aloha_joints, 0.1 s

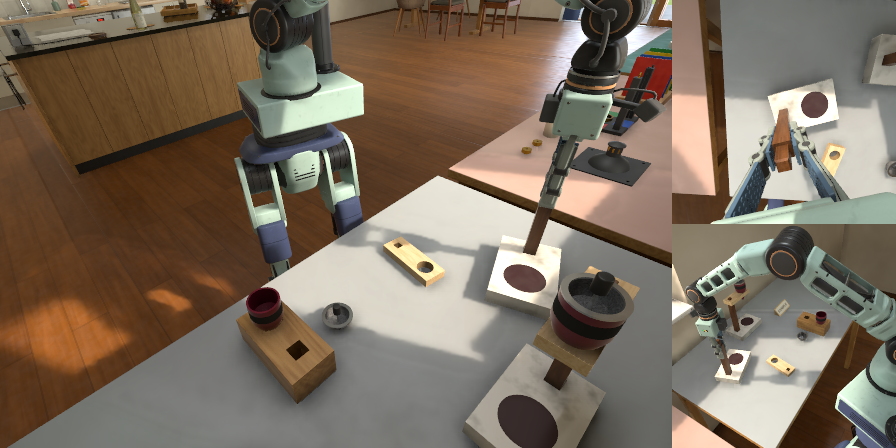R joints -33 51 -8 72 7 58 -13, 566 287 970, -1 -1 -100, 60 -80 0, 21. Torso joints 440. Base. Camera 914 -264 1342, -74 29 -61, 42 91 -7
[-0.575, 0.894, -0.142, 1.264, 0.130, 1.005, -0.231, 0.15, 0.440, 0.000, 0.000, 0.000]

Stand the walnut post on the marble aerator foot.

[-0.574, 0.900, -0.141, 1.263, 0.130, 1.000, -0.231, 0.00, 0.440, 0.000, 0.000, 0.000]
